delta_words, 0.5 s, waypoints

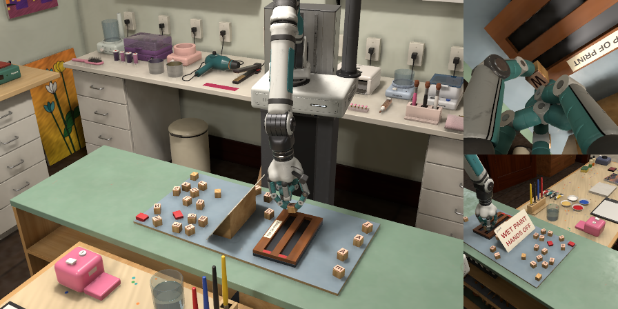R 139 854 1322, 11 99 -6, -88 13 46, 18, tips 0 -25 147, -14 4 119, 7 11 148, -7 11 148, 20 7 92. Base. Camera 927, -2 46 89, 100 4 0

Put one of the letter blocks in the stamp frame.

R left 1 down 17 away 1 tipaway 1 close 15t500506497i497501496m497496498r503496498l500500501 B500500500
